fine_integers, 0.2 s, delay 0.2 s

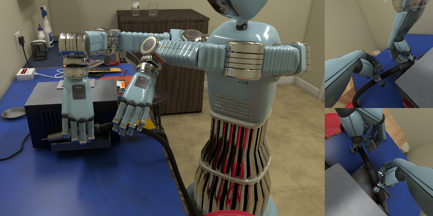R 621 -265 90, -28 -51 -82, 52 63 -57, 26, tips 17 71 127, 24 115 127, 6 112 127, -11 106 122, -28 110 106. L 560 -163 109, 6 -28 -96, -91 -42 7, 30, tips 16 -66 126, 25 -113 128, 7 -113 127, -11 -112 123, -28 -116 106. Camera 1133 356 535, -75 -50 -44, -56 83 1
62074,-26528,9034,-9368,-27435,9110,2560,1660,7140,12656,2421,11486,12727,593,11215,12718,-1126,10571,12196,-2754,10958,10600,56049,-16285,10873,24676,-15601,2992,3023,1646,-6600,12648,2530,-11273,12781,679,-11272,12705,-1116,-11247,12267,-2796,-11598,10631

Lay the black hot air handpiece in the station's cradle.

62050,-26576,9114,-9316,-27413,9122,1060,1739,8941,12154,2270,9558,12345,602,10557,12641,-1125,10589,12198,-2748,10942,10598,56046,-16294,10862,24661,-15608,2992,1733,1654,-7270,12639,2484,-10442,12733,678,-10547,12710,-1114,-10573,12271,-2753,-10860,10630
